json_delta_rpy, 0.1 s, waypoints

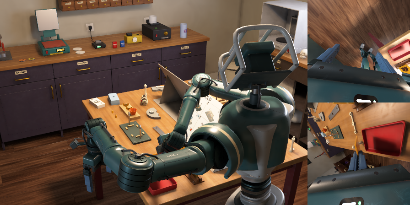R 413 53 166, 63 -28 -72, -65 30 -69, 3. L 379 426 266, 0 0 -100, 26 -97 0, 110. Base. Camera -427 1039 1053, 60 -67 -44, -75 -66 -1

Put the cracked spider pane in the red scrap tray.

{"right": {"position": {"x": -0.7, "y": 10.4, "z": -12.3}, "rotation": {"roll": -0.6, "pitch": -0.4, "yaw": 1.4}}, "left": {"position": {"x": 0.0, "y": -0.5, "z": 0.4}, "rotation": {"roll": 0.1, "pitch": -0.3, "yaw": -0.7}}, "base": {"forward": 0.3, "left": 0.5, "turn_left": 0.0}}
